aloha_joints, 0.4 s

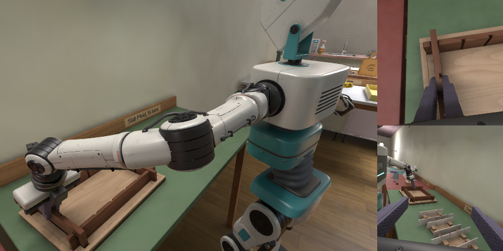R joints -19 55 44 123 -36 75 -55, 325 -237 325, 23 97 -7, 97 -23 3, 128. L joints 77 110 -94 73 -72 52 -20, 285 778 58, 40 16 -90, 38 -93 0, 11. Torso joints 379. Base. Camera -266 721 538, 70 -56 -44, -61 -79 2
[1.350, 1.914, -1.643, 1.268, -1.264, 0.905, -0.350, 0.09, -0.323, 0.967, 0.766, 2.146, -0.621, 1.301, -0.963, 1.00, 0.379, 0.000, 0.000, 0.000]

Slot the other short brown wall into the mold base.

[1.352, 1.906, -1.660, 1.255, -1.251, 0.900, -0.360, 0.00, -0.322, 0.969, 0.765, 2.147, -0.621, 1.299, -0.962, 1.00, 0.379, 0.000, 0.000, 0.000]
